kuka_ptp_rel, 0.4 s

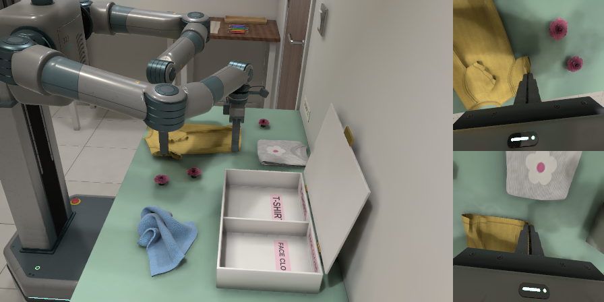R joints 82 20 -88 83 -99 93 -117, 664 -87 19, 0 -8 -100, 0 -100 8, 4. L joints 90 -3 -97 104 87 -80 107, 435 -156 38, 0 -5 -100, 0 -100 5, 2. Torso joints 611. Base. Camera 659 -1222 723, -2 84 -54, 100 4 4

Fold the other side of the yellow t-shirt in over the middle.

R: PTP_REL {A1 1.76, A2 -3.92, A3 -1.95, A4 -2.44, A5 -0.36, A6 3.96, A7 1.44}
R: GRIP(3.4)
L: PTP_REL {A1 1.05, A2 6.10, A3 2.86, A4 6.61, A5 0.00, A6 1.29, A7 0.55}
L: GRIP(0.0)
